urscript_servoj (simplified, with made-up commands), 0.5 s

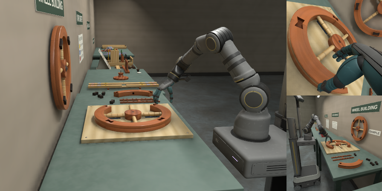R joints 36 32 -37 97 63 67 -111, 337 -355 91, 0 0 -100, 98 18 0, 68, tips 13 -1 105, 17 79 106, 3 80 106. Torso joints 523. Base. Camera 632 913 463, -14 -96 -26, -99 14 1
servoj([0.6328, 0.5560, -0.6493, 1.6877, 1.0997, 1.1620, -1.9342])
rq_move(41)
set_thumb([0.013, -0.001, 0.105])
set_index([0.017, 0.079, 0.106])
set_middle([0.003, 0.080, 0.106])
set_torso([0.523])
set_base([0.000, 0.000, 0.0000])

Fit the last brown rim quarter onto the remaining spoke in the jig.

servoj([0.6349, 0.5571, -0.6495, 1.6862, 1.0995, 1.1642, -1.9349])
set_base([0.002, -0.074, -0.0021])
